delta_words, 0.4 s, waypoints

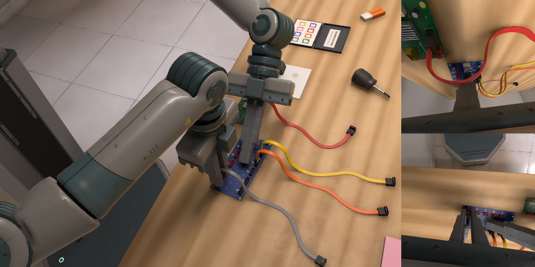R -61 650 393, 1 100 -1, 51 0 86, 13. L -7 664 440, -28 66 -70, 92 -1 -38, 0. Camera 683, -12 79 61, 99 15 0

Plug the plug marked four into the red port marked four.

R right 1 down 7 tipaway 0 close 13 L left 3 down 16 away 3 tipaway 2
